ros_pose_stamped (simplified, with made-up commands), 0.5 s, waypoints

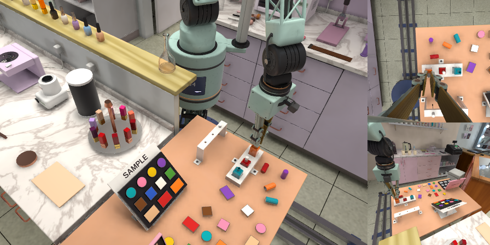R 558 282 104, 0 0 -100, 77 -63 0, 10. Base. Camera 1231 106 854, -68 -9 -72, -15 99 1
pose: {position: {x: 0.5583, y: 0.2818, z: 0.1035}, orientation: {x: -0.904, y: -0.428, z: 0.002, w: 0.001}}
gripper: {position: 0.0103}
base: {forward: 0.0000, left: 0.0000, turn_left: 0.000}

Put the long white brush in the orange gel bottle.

pose: {position: {x: 0.5578, y: 0.2817, z: 0.0981}, orientation: {x: -0.905, y: -0.426, z: 0.000, w: -0.001}}
gripper: {position: 0.0093}
base: {forward: 0.0001, left: 0.0003, turn_left: 0.000}
